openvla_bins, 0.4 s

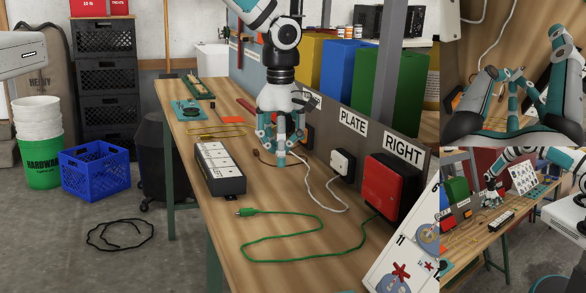R 134 1 996, 3 94 34, -92 -11 37, 10, tips 0 -13 146, 90 -29 145, 7 11 146, -8 11 146, -92 -30 144. Base. Camera 413, 0 -94 -34

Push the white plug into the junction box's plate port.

96 110 174 135 249 165 0 128 130 126 128 128 128 126 126 126 129 125 126 128 128 128 128 128 128
